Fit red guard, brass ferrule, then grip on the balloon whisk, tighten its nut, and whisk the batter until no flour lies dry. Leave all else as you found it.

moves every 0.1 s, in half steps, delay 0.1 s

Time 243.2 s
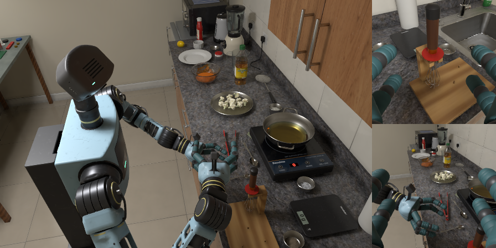C538 R513646406510504599599500490090t519447631i519553631m481553631r481447631e460698327 L520702446587526459457500410074t519545631i519455631m481455631r481545631e427704529

hold
hold
hold
hold
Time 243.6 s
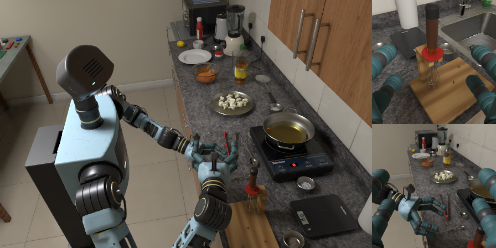C538 R513646406510504599599500490090t519447631i519553631m481553631r481447631e460698327 L520703446587526459457500410074t519545631i519455631m481455631r481545631e427704529

hold
hold
hold
hold
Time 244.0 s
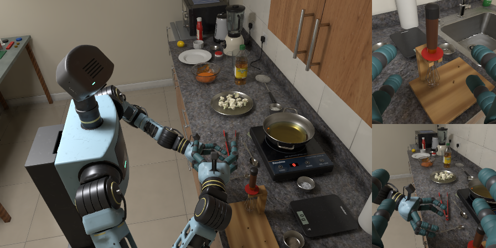C538 R513646406510504599599500490090t519447631i519553631m481553631r481447631e460698327 L520703446587526459457500410074t519545631i519455631m481455631r481545631e427704529

hold
hold
hold
hold
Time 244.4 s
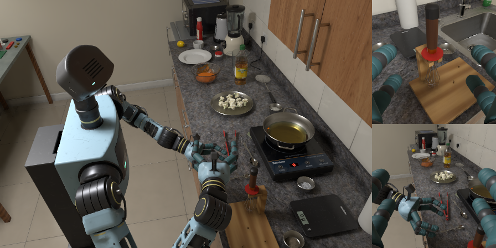C538 R513646406510504599599500490090t519447631i519553631m481553631r481447631e460698327 L520703446587526459457500410074t519545631i519455631m481455631r481545631e427704529

hold
hold
hold
hold
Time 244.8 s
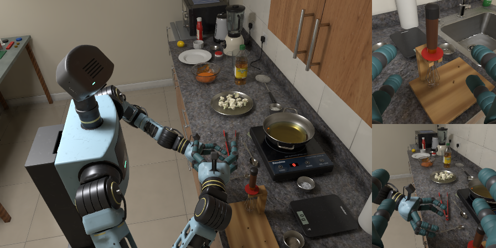C538 R513646406510504599599500490090t519447631i519553631m481553631r481447631e460698327 L520703446587526459457500410074t519545631i519455631m481455631r481545631e427704529

done
